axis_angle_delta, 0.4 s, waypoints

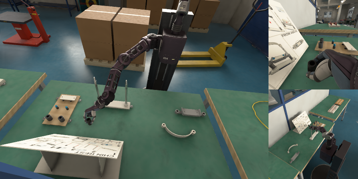R 689 -476 41, 67 0 -75, 1 -100 0, 16, tips 14 23 105, 17 52 105, 3 52 105, -8 34 55, -18 32 50. Base. Camera 1008 -180 741, -68 -7 -73, -16 99 6

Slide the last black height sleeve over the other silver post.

position: 0.1 0.1 3.8; rotation: 0.90 -0.35 0.27 0.1; gripper: 0.1; thumb: -0.1 1.7 -0.5; index: 0.0 -0.5 -0.1; middle: 0.1 -1.0 -0.5; ring: 0.0 0.0 -0.1; little: 0.0 0.0 0.0
base: 0.0 0.0 0.0
